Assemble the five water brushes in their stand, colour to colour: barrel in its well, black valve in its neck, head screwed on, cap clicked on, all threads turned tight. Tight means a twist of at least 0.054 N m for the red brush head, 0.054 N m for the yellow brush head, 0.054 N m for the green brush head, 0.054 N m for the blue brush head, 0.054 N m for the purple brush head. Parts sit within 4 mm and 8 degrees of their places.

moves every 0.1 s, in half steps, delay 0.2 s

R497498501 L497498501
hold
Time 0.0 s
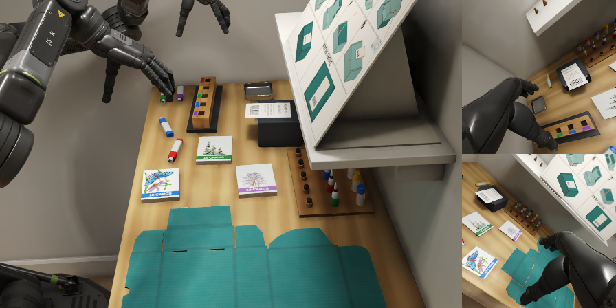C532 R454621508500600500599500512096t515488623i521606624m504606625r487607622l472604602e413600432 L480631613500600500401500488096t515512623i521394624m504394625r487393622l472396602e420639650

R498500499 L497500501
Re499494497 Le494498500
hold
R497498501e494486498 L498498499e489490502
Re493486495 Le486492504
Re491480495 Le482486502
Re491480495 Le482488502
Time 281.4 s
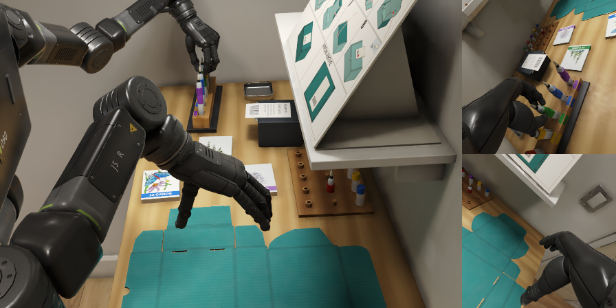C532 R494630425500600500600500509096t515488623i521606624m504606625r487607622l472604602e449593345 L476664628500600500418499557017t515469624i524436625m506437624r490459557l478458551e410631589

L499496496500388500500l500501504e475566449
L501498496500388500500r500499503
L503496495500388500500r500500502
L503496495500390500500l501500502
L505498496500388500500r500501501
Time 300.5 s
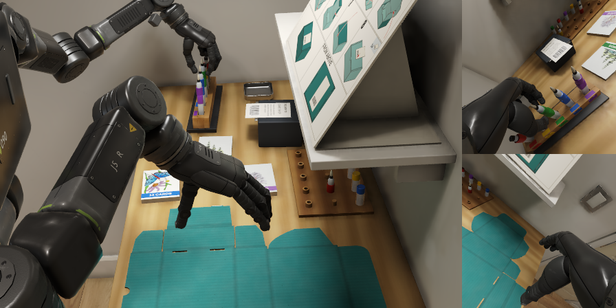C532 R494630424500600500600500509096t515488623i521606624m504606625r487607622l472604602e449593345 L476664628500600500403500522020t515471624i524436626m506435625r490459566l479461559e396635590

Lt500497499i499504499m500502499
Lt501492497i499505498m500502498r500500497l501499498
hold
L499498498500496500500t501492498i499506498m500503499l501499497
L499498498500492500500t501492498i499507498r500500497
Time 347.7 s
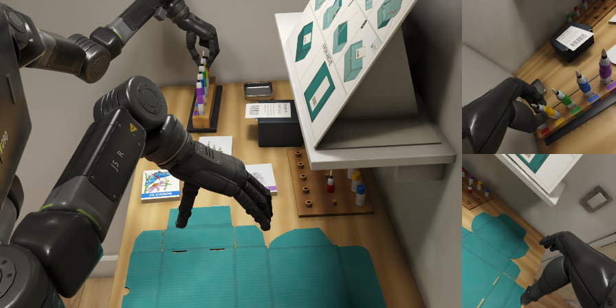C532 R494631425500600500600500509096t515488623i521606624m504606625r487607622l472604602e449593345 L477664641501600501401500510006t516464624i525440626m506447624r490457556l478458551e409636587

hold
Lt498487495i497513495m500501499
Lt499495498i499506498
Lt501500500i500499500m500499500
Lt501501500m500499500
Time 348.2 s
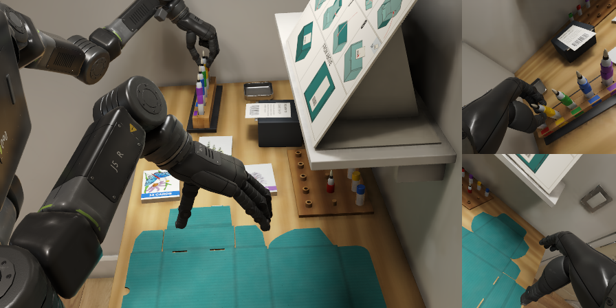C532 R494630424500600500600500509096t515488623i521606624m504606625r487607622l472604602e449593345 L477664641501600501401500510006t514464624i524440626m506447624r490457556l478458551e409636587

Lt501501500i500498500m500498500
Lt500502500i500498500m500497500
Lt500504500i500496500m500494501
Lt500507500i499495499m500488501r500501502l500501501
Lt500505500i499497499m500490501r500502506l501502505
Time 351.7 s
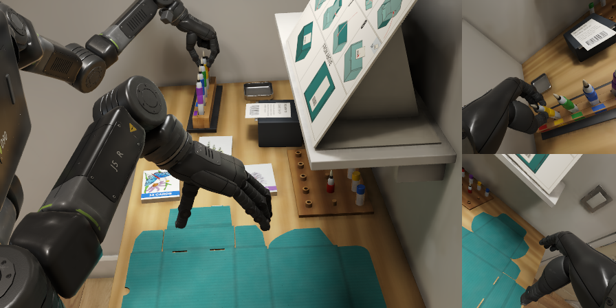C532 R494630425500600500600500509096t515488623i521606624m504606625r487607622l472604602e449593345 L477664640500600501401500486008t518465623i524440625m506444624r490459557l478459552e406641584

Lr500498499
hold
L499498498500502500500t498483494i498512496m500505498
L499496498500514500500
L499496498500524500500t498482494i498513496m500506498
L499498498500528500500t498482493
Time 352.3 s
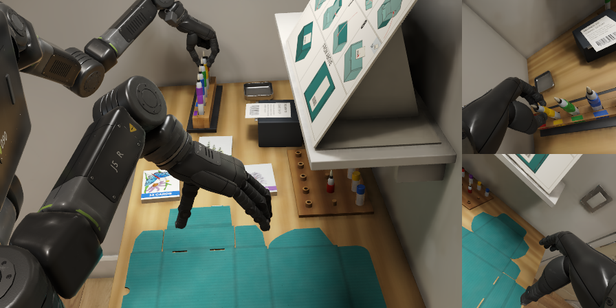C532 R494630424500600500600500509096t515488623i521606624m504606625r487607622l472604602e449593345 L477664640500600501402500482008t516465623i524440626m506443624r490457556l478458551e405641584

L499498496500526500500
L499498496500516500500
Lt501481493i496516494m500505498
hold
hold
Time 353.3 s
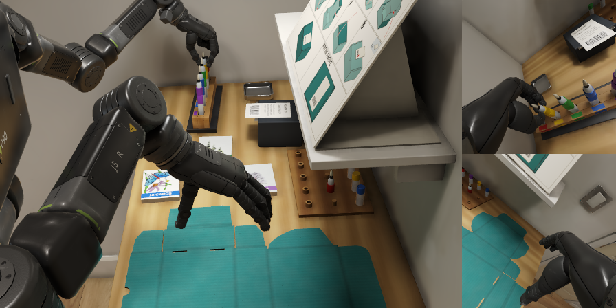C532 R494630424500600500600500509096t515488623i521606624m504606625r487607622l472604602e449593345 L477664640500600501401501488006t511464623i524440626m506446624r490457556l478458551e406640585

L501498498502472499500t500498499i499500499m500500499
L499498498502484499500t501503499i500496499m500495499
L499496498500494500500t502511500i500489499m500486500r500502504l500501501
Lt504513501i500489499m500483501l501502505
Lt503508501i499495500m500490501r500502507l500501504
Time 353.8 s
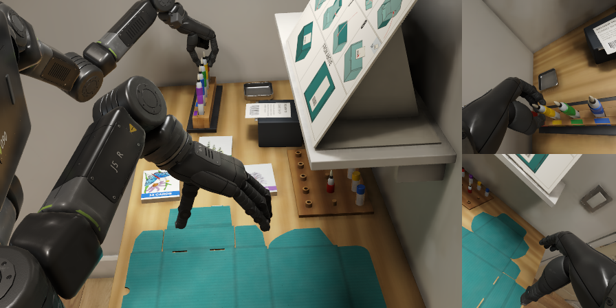C532 R494630424500600500600500509096t515488623i521606624m504606625r487607622l472604602e449593345 L477664640500600501406501466011t511466623i524437625m506443623r490457556l478459551e404644582

Lt502502501m500498501r500500504l500501503
Li500502501r500500504l500500502
Li500502500
L499498498t500499500l501500502
Lr500500502
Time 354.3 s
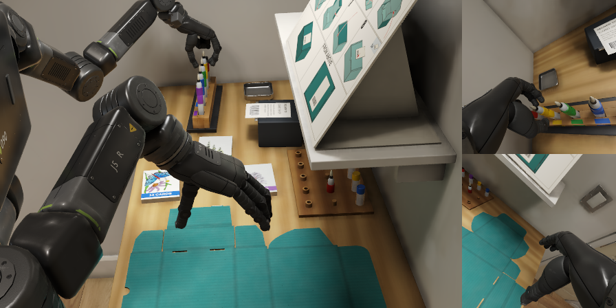C532 R494630424500600500600500509096t515488623i521606624m504606625r487607622l472604602e449593345 L477664640500600501406501466030t515476624i524430626m506431625r490459563l478460556e404644582

Ll500500502
Lr500501501
L499498498500492500500t500498500r500501501
L501496498500476500500t501492498i500504499m500503499r500501499l501500500
L501496498502466499500t500496500i500505500m500504500r499500500l501501501e509518481
L501498498502462499500t500492500i500509500m500510500
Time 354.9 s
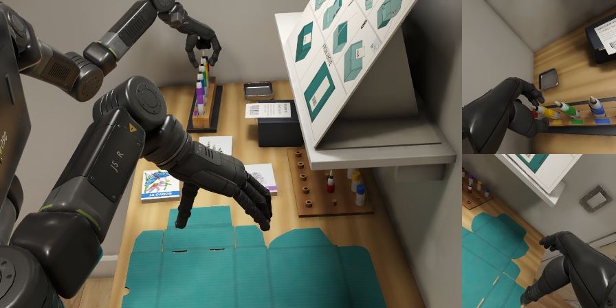C532 R494630424500600500600500509096t515488623i521606624m504606625r487607622l472604602e449593345 L477664640500600501408501462028t515474624i523432625m506431625r490460566l478460559e404645581

L499498498500470500500t500499500i500499500m500501500
L499496498500484500500t501490498i499504499m500504499r500500498l500499498
Lt500499500i500504500m500503500r501500500l500499500
Lt500499501i500503501m500503501
Lt499500500i500499500m500499500r500500501
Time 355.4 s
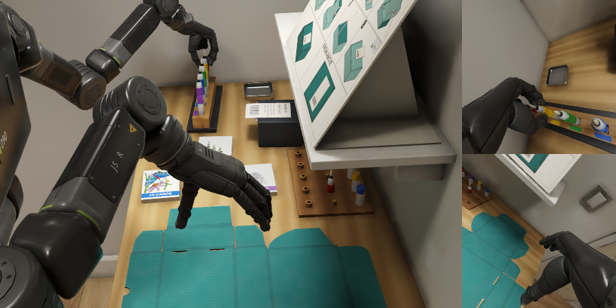C532 R494631424500600500600500509096t515488623i521606624m504606625r487607622l472604602e449593345 L477664640500600501419501441014t515467623i523437625m506437625r490460565l479461559e406648578

Lt501490496i499501498m500501498r500500498l500500498
L501498498500506500500t502482493i499505497m500505496r500500497
L499498498500522500500i499508497m499508497l501500497
L500498500500538500500i499509497r500500497l501499498
L498498501501544502500t501491497i499508498m500506498r500500497l501499498
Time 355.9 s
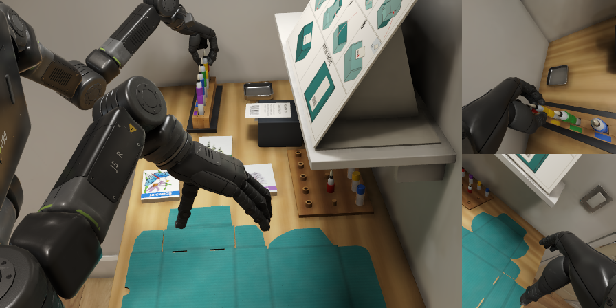C532 R494630424500600500600500509096t515488623i521606624m504606625r487607622l472604602e449593345 L477664640500600501419501442010t516463622i523438625m506439624r490460564l478460558e406648578

L499498498500546500500t501493498i499507498m500503499l500500498
L499498498500546500500r500500497l500500498
L499498498500546500500i499506498m500502499l500500498
L499498498500546500500t499490497i499507498r500499497l500499498
L501496498500540500500
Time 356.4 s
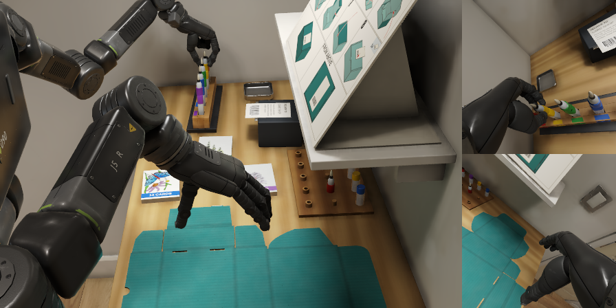C532 R494630424500600500600500509096t515488623i521606624m504606625r487607622l472604602e449593345 L477664640500600501403500476009t517464623i524438625m506441624r491460560l479460555e405642583

L499496498500524500500r499499498l500499498
hold
Lt497488496m500503499r499499499
L501498498t497486495i498508498m500504499r500498499
Lt498484494i498510497m500505498
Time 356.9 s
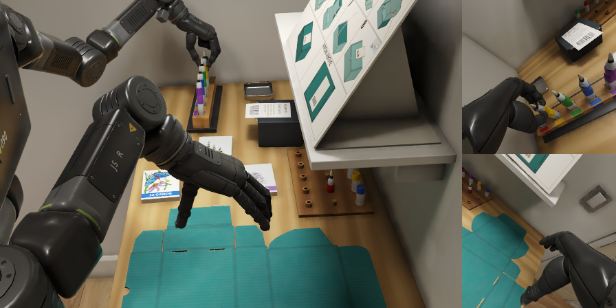C532 R494630425500600500600500509096t515488623i521606624m504606625r487607622l472604602e449593345 L477664640500600501400500503008t518464623i524439625m506441624r490459557l478458552e406637587

L501498498500508500500t498483494
L499498498500520500500t498483493
L500498500500528500500
L502498499500528500500t497484493
L501496498500520500500t496490497i499508498m501501500
L501496496500510500500t496488496i499509497m501501500
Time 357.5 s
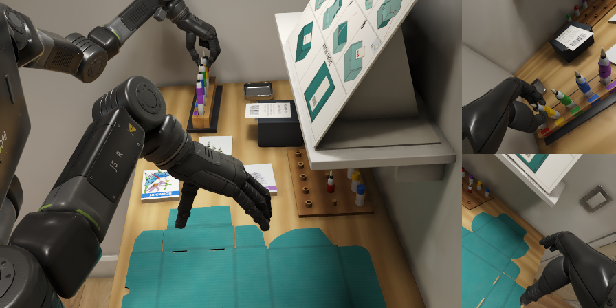C532 R494630424500600500600500509096t515488623i521606624m504606625r487607622l472604602e449593345 L477664640500600501401500515007t517463623i524438625m505442624r490457556l478458551e408634588

Lt497486494i498510496m500502499
Lt498483493i498511496m500504498
L499498498t500483493
hold
L501496498500496500500m500503499
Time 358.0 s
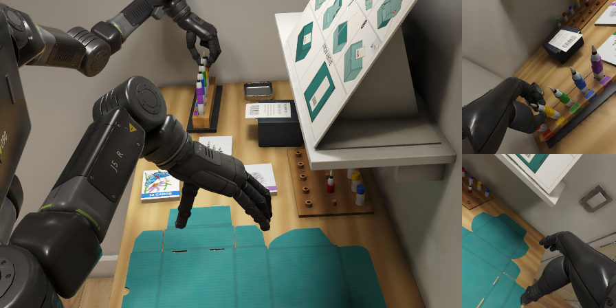C532 R494630424500600500600500509096t515488623i521606624m504606625r487607622l472604602e449593345 L477664640500600501403500524007t514463623i524438625m506443623r490457556l478458551e410631589

L501496498500486500500
L501498498500476500500
L499498498500468500500
L499496498502464499500
L501498498502464499500t503483494i498513496m500504499
L499498498500472500500t503489496i498509497m500503499
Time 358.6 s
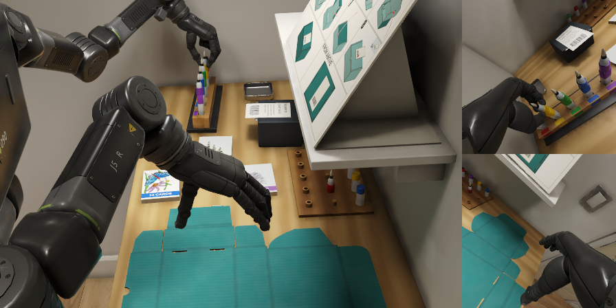C532 R494630424500600500600500509096t515488623i521606624m504606625r487607622l472604602e449593345 L477664640500600501400500509007t513462623i524438625m506443624r490457556l478458551e407635588

L499498498500486500500t501498499i499502499m500501499
Lt500501500i500499500m500499500
Lt500502500i500499500m500498500
Lt500502500i500498500m500498500
Lt500502500i500498500m500497500
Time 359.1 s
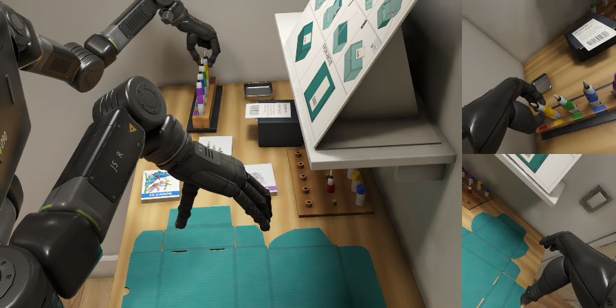C532 R494630424500600500600500509096t515488623i521606624m504606625r487607622l472604602e449593345 L477664640500600501401501490010t512464623i524436625m506441624r490457556l478458551e405640585

Lt501508501i500493500m500492501r500501502l500501501
Lt502508501i500495500m500492501r500503503l500502504
Lt502508501i499498500r500502506l500501503
Lr500501504l501501505
Lm500499500l501501504
Lr500500502l501501504
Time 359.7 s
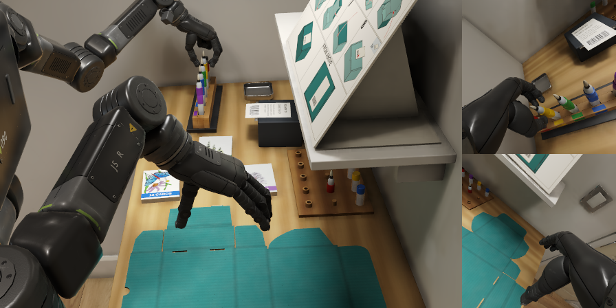C532 R494630424500600500600500509096t515488623i521606624m504606625r487607622l472604602e449593345 L477664640500600501401500490026t514473624i524431625m506432625r490460560l478460554e405640585

Lr500500502l500500502
Lr500500502l500500502
Lr500500502
L499496498r500500502
L502478491r500500502
L504454484502504499500
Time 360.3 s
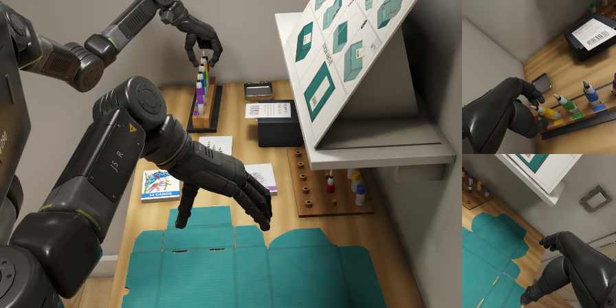C532 R494630424500600500600500509096t515488623i521606624m504606625r487607622l472604602e449593345 L477664640500600501401500490028t514474624i523432625m506432625r490460564l479461560e405640585

L508428471504512499500
L512412455506518498500
L518410437508522498500
L523416427512524497500t501501500i500499500m500499500e518494499
L529430419513524494500
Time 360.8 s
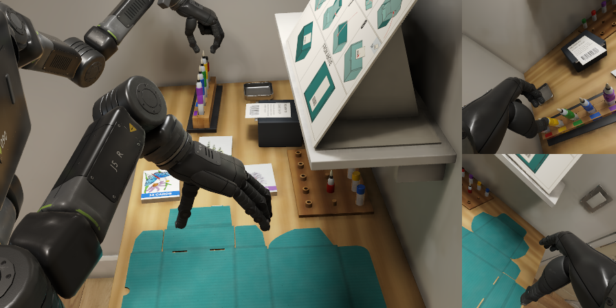C532 R494630424500600500600500509096t515488623i521606624m504606625r487607622l472604602e449593345 L480647632502600506400502501028t514474624i523432625m506432625r490460566l479461560e406636587

L533440412514522492500
L537456404518516489500
L541476401521510486500
L546498398522506481500
L546516400521502478500
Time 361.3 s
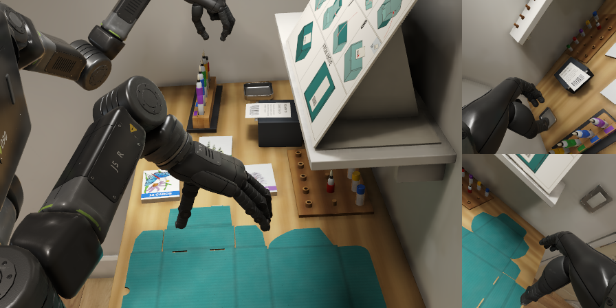C532 R494630424500600500600500509096t515488623i521606624m504606625r487607622l472604602e449593345 L488634612510598518402507517029t515475624i523431625m506431625r490460566l479461560e410638585

L546532404516500475500e495566439
L544542406513498471500t500501500m500499500e490572428
L543550411508498469500e482572420
L540552414503498468500
L539556416498500465500
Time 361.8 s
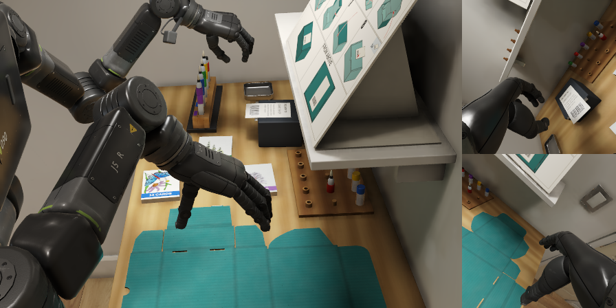C532 R494631424500600500600500509096t515488623i521606624m504606625r487607622l472604602e449593345 L501641587531589533405525520030t515476624i523431625m506430625r490460566l479461560e409653571

L535558419494504464500i500499500
L535562419488508466500
L537562423484510467500
L539558425483514469500
L543556423483516476500
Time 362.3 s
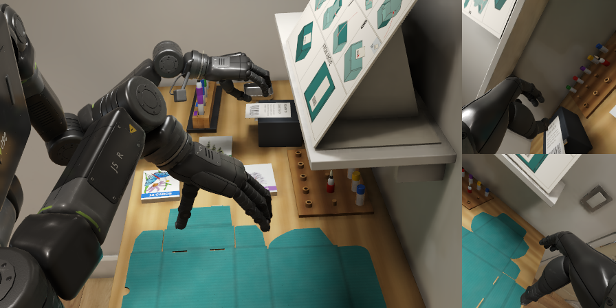C532 R494630424500600500600500509096t515488623i521606624m504606625r487607622l472604602e449593345 L513657564559576526419556520031t515476624i523430625m506430625r490460566l479461560e399670546

L547550422485520485500
L553546423488524493500e525492514
L557532430493528504500e547484526
L559522438500528516500e568476529
L556510447507526523500
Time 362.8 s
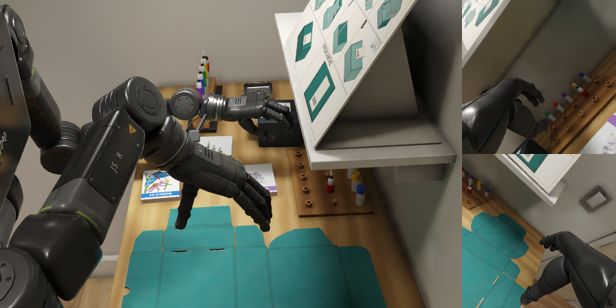C532 R494630424500600500600500509096t515488623i521606624m504606625r487607622l472604602e449593345 L525669544570571506430567525031t515476624i523430625m506430625r490460566l479461560e399670543

L553506452508524527500
L550502457510524528500
L547500462512522528500
L547498466514522529500
L547500468514520529500
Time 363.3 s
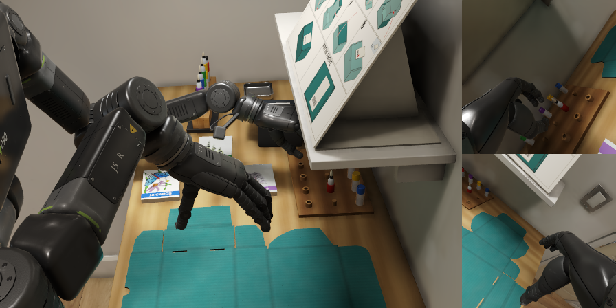C532 R494631424500600500600500509096t515488623i521606624m504606625r487607622l472604602e449593345 L539673531553585497425549546031t515476624i523430625m506430625r490460566l479461560e419663549

L544500473513516525500
L538504479510512520500
L524502489506508513500
L509498495
hold
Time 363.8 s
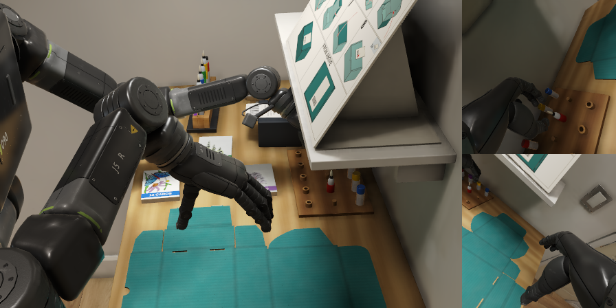C532 R494631424500600500600500509096t515488623i521606624m504606625r487607622l472604602e449593345 L550674523532595501425525561031t515476624i523430625m506430625r490460566l479461560e442648546

hold
hold
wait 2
L499498502
L497498505
hold
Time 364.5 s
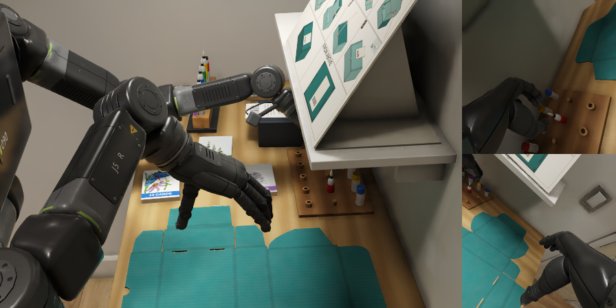C532 R494631424500600500600500509096t515488623i521606624m504606625r487607622l472604602e449593345 L550674523532595501425525561031t515476624i523430625m506430625r490460566l479461560e443647546

hold
hold
L499512498500500508500
L499524496500500516500
L501530496500500523500
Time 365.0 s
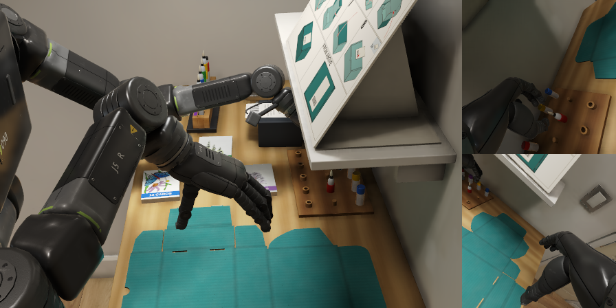C532 R494631424500600500600500509096t515488623i521606624m504606625r487607622l472604602e449593345 L550674524532595501425525561031t515476624i523430625m506430625r490460566l479461560e442647546

L502534499501500525500
L502532501498500523500
L502532501498500523500
L502530499500500521500
L502526499501500518500
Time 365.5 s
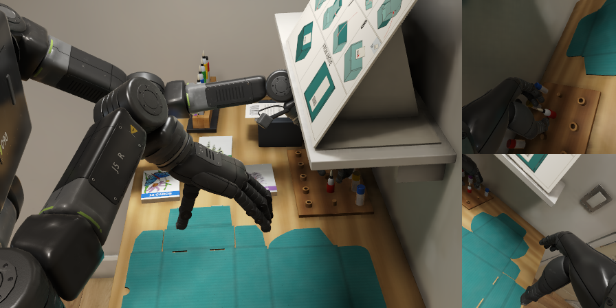C532 R494631424500600500600500509096t515488623i521606624m504606625r487607622l472604602e449593345 L550684524511599500421509561031t515476624i523430625m506430625r490460566l479461560e451639542

L500516500499500513500
hold
hold
Lt500499500i500503500m500502500
Lt500493500i500508500m500508500
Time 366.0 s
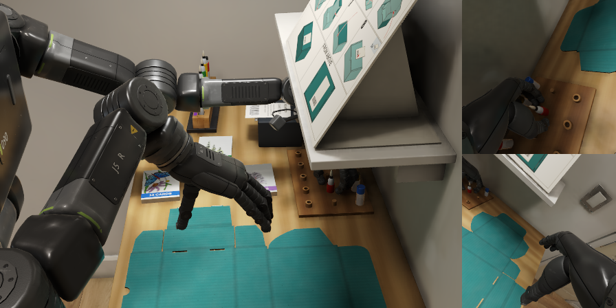C532 R494631424500600500600500509096t515488623i521606624m504606625r487607622l472604602e449593345 L550689523499600500421500561031t515476624i523430625m506430625r490460566l479461560e456633538

Lt500490500i500511500m500511500
Lt500490500i500505500m500507500
Lt500498501i500505500m500505500
Lt500498500
Lt500499499i500502499m500501499l500500499
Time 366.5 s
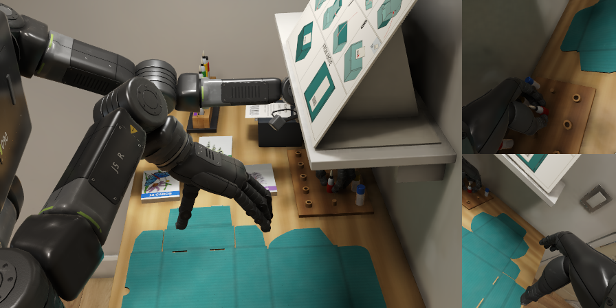C532 R494631424500600500600500509096t515488623i521606624m504606625r487607622l472604602e449593345 L550689523500600500421500561013t515468624i524439626m506439625r490460566l479461560e456633538

Lt500496498i500502499m500501499r500500497l500500497
Ll501500497
Lt500495499i499503499m500503499r500500497
Li499504499r500500497l501499498
Ll500500498
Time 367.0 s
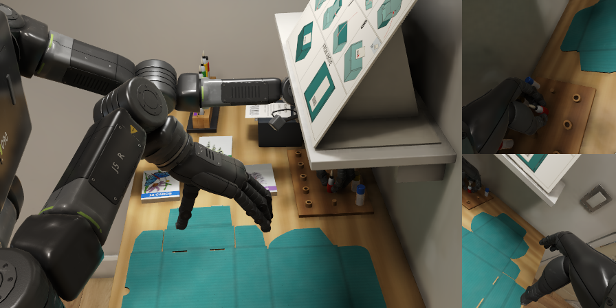C532 R494631424500600500600500509096t515488623i521606624m504606625r487607622l472604602e449593345 L550689523500600500421500561011t515467623i524440625m506441625r490460564l479461557e456633538

Lt501496499m500502500r500499497l500500498
Ll500499498
L496490501500500494500
L494476502500500485500
L489468505500500477500
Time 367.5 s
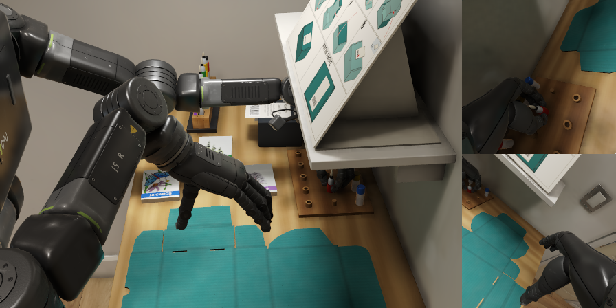C532 R494631424500600500600500509096t515488623i521606624m504606625r487607622l472604602e449593345 L550688523500600500421500561010t515467624i524441625m506442625r490459560l479460554e455634539

L485464506499498473500
L477470513493490475500
L473480522484482480500
L472490533479476485500
L475496536477472486500
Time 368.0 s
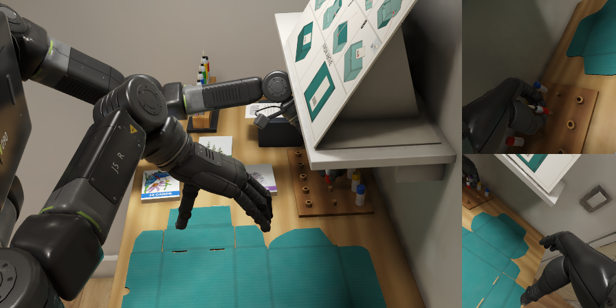C532 R494631424500600500600500509096t515488623i521606624m504606625r487607622l472604602e449593345 L548681525520598498420518557010t515467624i524441625m506442625r490459559l479459554e442648546

L477496536477472486500
L477496538478472488500
L477494542480470489500
L477496544480468489500
L475492544480468489500
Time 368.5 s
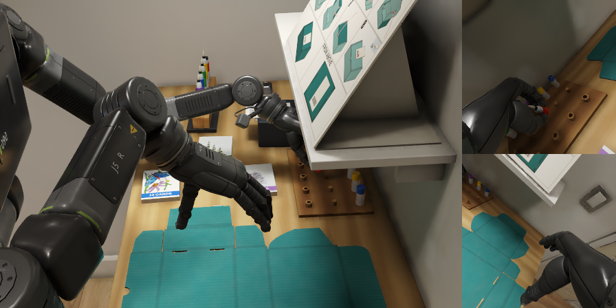C532 R494631424500600500600500509096t515488623i521606624m504606625r487607622l472604602e449593345 L543680533533593486413536534010t515467624i524441625m506442625r490459559l479459554e430656549

L476490546481468493500
L473486551484466494500
L472484554487466497500
L471480558488466501500e479520471
L470474563489464505500e489514470
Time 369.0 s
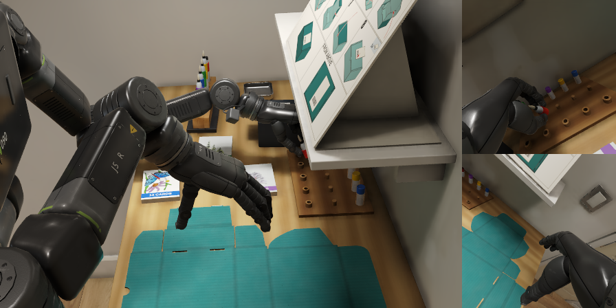C532 R494631424500600500600500509096t515488623i521606624m504606625r487607622l472604602e449593345 L537678545545588482411546501010t515467624i524441625m506442625r490459559l479459554e419664546

L468472565490464507500e494506485
L467468567493464510500e499500498
L468466569494466514500
L468462571494466516500
L467462574497466518500
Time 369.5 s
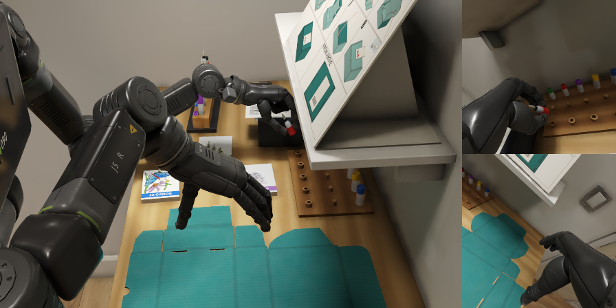C532 R494631424500600500600500509096t515488623i521606624m504606625r487607622l472604602e449593345 L529672562546588489414540468010t515467624i524441625m506442625r490459559l479459554e415666542

L465462576497466518500
L464464579497466518500
L464466579495466518500
L465470581494466516500
L465474581494466514500
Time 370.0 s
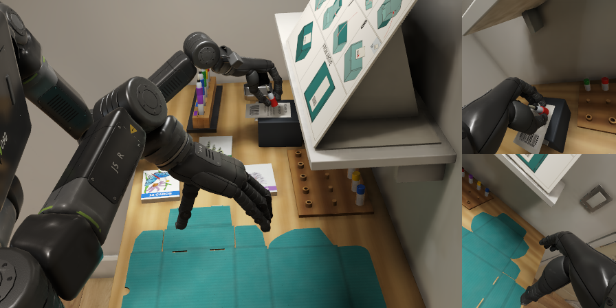C532 R494631424500600500600500509096t515488623i521606624m504606625r487607622l472604602e449593345 L520663581534594497423526441010t515467624i524441625m506442625r490459559l479459554e421663545

L463478581495464512500
L463480581494464510500
L462482579494464510500
L463486577494462508500
L462490573493462506500
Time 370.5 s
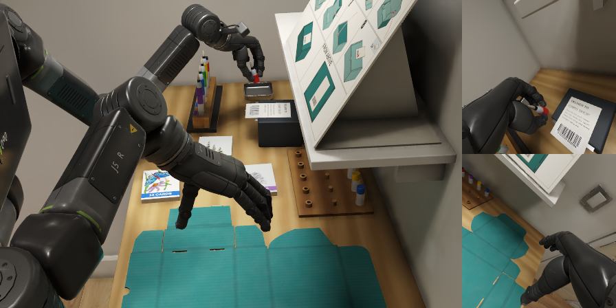C532 R494631424500600500600500509096t515488623i521606624m504606625r487607622l472604602e449593345 L509656605523597500446513417010t515467624i524441625m506442625r490459559l479459554e429655553

L463492569493464506500
L463492567495464505500
L465494562495462505500
L466496557495462505500
L466496555495462505500
